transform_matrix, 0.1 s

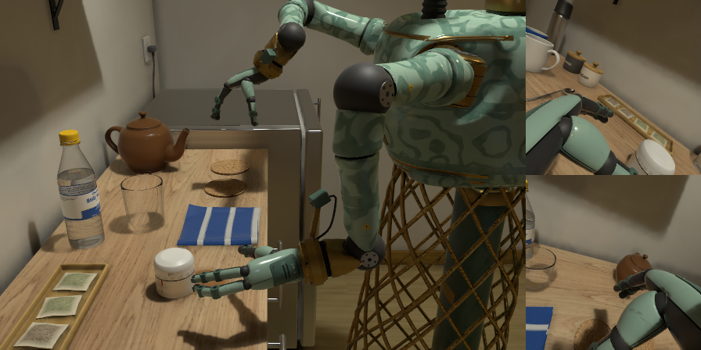R 430 -42 185, 16 26 -95, 86 -52 1, 81, tips 13 -11 103, 18 90 104, 3 90 105. L 426 348 78, 79 -54 -28, -56 -83 0, 81, tips 12 11 103, 17 -88 104, 4 -90 105. Camera 357 927 459, 1 -92 -39, -100 -1 -1
right matrix: 0.491 0.856 0.164 0.430 0.815 -0.518 0.261 -0.042 0.308 0.005 -0.951 0.185; gripper: 0.081; thumb: 0.013 -0.011 0.103; index: 0.018 0.090 0.104; middle: 0.003 0.090 0.105
left matrix: 0.228 -0.564 0.793 0.426 -0.153 -0.826 -0.543 0.348 0.961 0.002 -0.275 0.078; gripper: 0.081; thumb: 0.012 0.011 0.103; index: 0.017 -0.088 0.104; middle: 0.004 -0.090 0.105

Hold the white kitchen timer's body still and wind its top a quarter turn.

done
